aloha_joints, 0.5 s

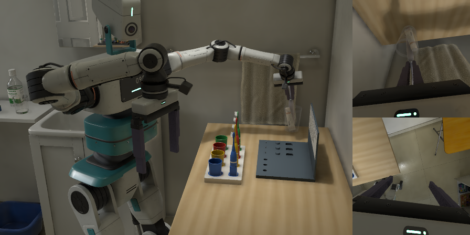R joints 126 49 -110 77 -69 103 -154, 498 -352 344, 0 0 -100, 0 -100 0, 128. L joints 105 70 -122 51 -113 74 100, 412 809 168, -10 60 -79, -93 -34 -14, 10. Torso joints 379. Base. Camera 1112 -1115 816, -55 76 -35, 82 58 -4
[1.831, 1.224, -2.133, 0.899, -1.971, 1.292, 1.748, 0.08, 2.203, 0.859, -1.915, 1.343, -1.211, 1.806, -2.685, 1.00, 0.379, 0.000, 0.000, 0.000]

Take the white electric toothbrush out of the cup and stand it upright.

[2.127, 1.287, -2.028, 1.049, -2.046, 1.633, 1.418, 0.00, 2.202, 0.858, -1.915, 1.341, -1.211, 1.806, -2.686, 1.00, 0.379, 0.000, 0.000, 0.000]
